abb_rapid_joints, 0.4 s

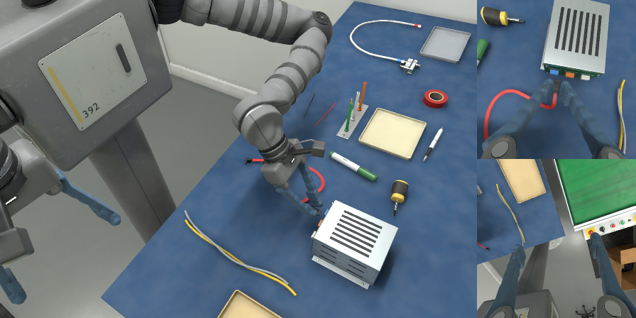R joints 112 61 -79 129 -112 135 -151, 342 -254 356, 0 0 -100, -10 -99 0, 124. L joints 58 42 -82 128 68 -112 123, 489 149 60, 52 4 -85, 8 -100 0, 12. Camera 678 -251 761, -45 46 -76, 79 61 -10
T_ROB_R: MoveAbsJ [112.2,61.2,-78.6,129.3,-111.7,135.1,-151.3], vmax, fine, tool0;
T_ROB_R: g_MoveTo 124.0;
T_ROB_L: MoveAbsJ [58.3,42.4,-81.5,127.9,68.5,-111.8,122.7], vmax, fine, tool0;
T_ROB_L: g_MoveTo 11.9;

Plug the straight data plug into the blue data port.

T_ROB_L: MoveAbsJ [57.9,44.1,-81.5,129.3,67.9,-111.0,121.8], vmax, fine, tool0;
T_ROB_L: g_MoveTo 0.3;
